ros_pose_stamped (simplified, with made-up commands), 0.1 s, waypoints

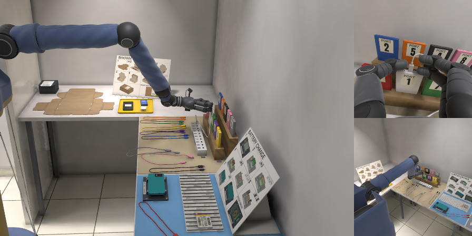R 342 -1251 186, 9 -99 -14, -99 -11 10, 21, tips 0 -23 159, 15 21 160, -15 20 160. Base. Camera -1654 -1014 1012, 91 -2 -42, -1 -100 3
pose: {position: {x: 0.3422, y: -1.2515, z: 0.1863}, orientation: {x: 0.583, y: -0.478, z: 0.463, w: 0.467}}
gripper: {position: 0.0210}
thumb: {thumb_x: 0.0000, thumb_y: -0.0229, thumb_z: 0.1589}
index: {index_x: 0.0152, index_y: 0.0214, index_z: 0.1601}
middle: {middle_x: -0.0152, middle_y: 0.0199, middle_z: 0.1600}
base: {forward: 0.0000, left: 0.0000, turn_left: 0.000}

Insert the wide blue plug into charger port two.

pose: {position: {x: 0.3433, y: -1.2524, z: 0.1870}, orientation: {x: 0.582, y: -0.478, z: 0.463, w: 0.468}}
gripper: {position: 0.0208}
thumb: {thumb_x: 0.0000, thumb_y: -0.0224, thumb_z: 0.1589}
index: {index_x: 0.0152, index_y: 0.0212, index_z: 0.1599}
middle: {middle_x: -0.0152, middle_y: 0.0202, middle_z: 0.1600}
base: {forward: 0.0001, left: 0.0000, turn_left: 0.001}
